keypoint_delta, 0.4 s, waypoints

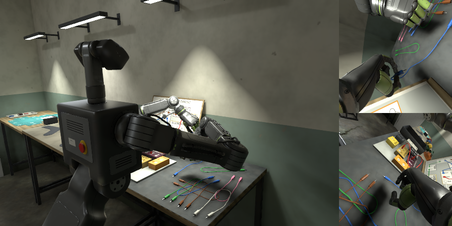R 75 476 1063, 1 100 0, -85 1 52, 12, tips 17 28 106, 17 66 108, 6 43 74, -10 40 66, -22 39 59. L 131 405 1279, 34 91 26, -61 0 80, 0, tips 19 -35 106, 23 -55 108, 7 -45 63, -10 -43 56, -22 -42 51. Base. Camera 564, -1 21 98, 100 4 0

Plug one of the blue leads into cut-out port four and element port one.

R449555527500500500501500501t501499500i500500500m500500500r500500500l500500500 L500500500502500497497500504t502491496i498510493m500500500r500500500l500500500 B500500500
